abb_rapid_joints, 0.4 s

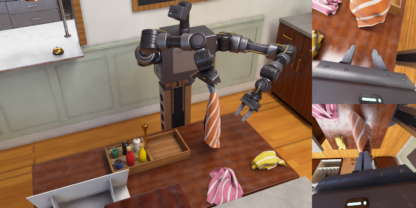R joints 129 11 -111 75 -69 53 56, 551 -60 405, -10 32 -94, -96 -28 0, 3. L joints 87 47 -91 111 -51 10 72, 508 151 155, 6 -62 -79, -100 -10 0, 50. Torso joints 763. Base. Camera 1743 -709 1272, -78 24 -57, 32 95 -4
T_ROB_R: MoveAbsJ [129.0,11.3,-110.9,75.2,-68.9,53.1,56.0], vmax, fine, tool0;
T_ROB_R: g_MoveTo 2.5;
T_ROB_L: MoveAbsJ [87.1,47.3,-91.5,111.3,-51.3,10.0,71.9], vmax, fine, tool0;
T_ROB_L: g_MoveTo 50.2;
Set_torso [763.2];
Set_base [0.0,0.0,0.0];

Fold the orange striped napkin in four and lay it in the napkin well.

T_ROB_R: MoveAbsJ [131.6,8.8,-115.1,74.6,-67.4,55.8,44.3], vmax, fine, tool0;
T_ROB_R: g_MoveTo 3.2;
T_ROB_L: MoveAbsJ [85.4,48.5,-90.6,110.2,-48.6,11.6,70.0], vmax, fine, tool0;
